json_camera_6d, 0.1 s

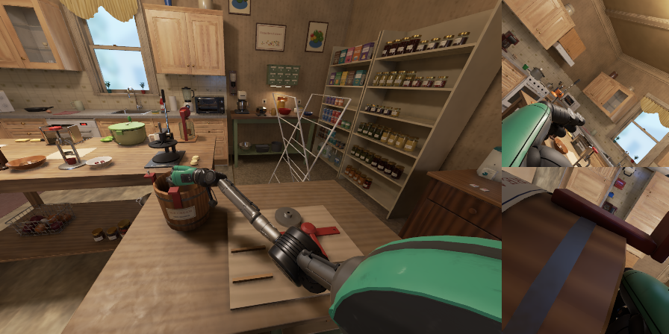R -294 30 705, -42 -22 88, -90 17 -39, 14, tips 18 27 106, 17 67 108, 6 43 74, -10 41 65, -22 39 59. L -531 32 183, -5 -53 85, 96 22 19, 96, tips 15 12 123, 21 -106 124, 4 -106 125, -13 -107 122, -28 -104 102. Base. Head -36 23. Camera 1372, 3 -89 -45
{"right": {"position": [-0.294, 0.030, 0.705], "rotation": [0.066, 0.960, 0.271, -0.903, 0.173, -0.393], "gripper": 0.014, "thumb": [0.018, 0.027, 0.106], "index": [0.017, 0.067, 0.108], "middle": [0.006, 0.043, 0.074], "ring": [-0.010, 0.041, 0.065], "little": [-0.022, 0.039, 0.059]}, "left": {"position": [-0.531, 0.032, 0.183], "rotation": [0.284, -0.821, -0.495, 0.957, 0.215, 0.193], "gripper": 0.096, "thumb": [0.015, 0.012, 0.123], "index": [0.021, -0.106, 0.124], "middle": [0.004, -0.106, 0.125], "ring": [-0.013, -0.107, 0.122], "little": [-0.028, -0.104, 0.102]}, "base": [0.000, 0.000, 0.000], "head": [-0.632, 0.393]}

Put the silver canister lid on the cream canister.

{"right": {"position": [-0.294, 0.016, 0.697], "rotation": [0.067, 0.960, 0.271, -0.903, 0.174, -0.393], "gripper": 0.014, "thumb": [0.018, 0.027, 0.106], "index": [0.017, 0.067, 0.108], "middle": [0.006, 0.043, 0.074], "ring": [-0.010, 0.040, 0.066], "little": [-0.021, 0.039, 0.060]}, "left": {"position": [-0.531, 0.032, 0.183], "rotation": [0.284, -0.821, -0.495, 0.957, 0.215, 0.193], "gripper": 0.096, "thumb": [0.015, 0.012, 0.123], "index": [0.021, -0.106, 0.124], "middle": [0.004, -0.106, 0.125], "ring": [-0.013, -0.107, 0.122], "little": [-0.028, -0.104, 0.102]}, "base": [0.000, 0.000, 0.000], "head": [-0.632, 0.393]}
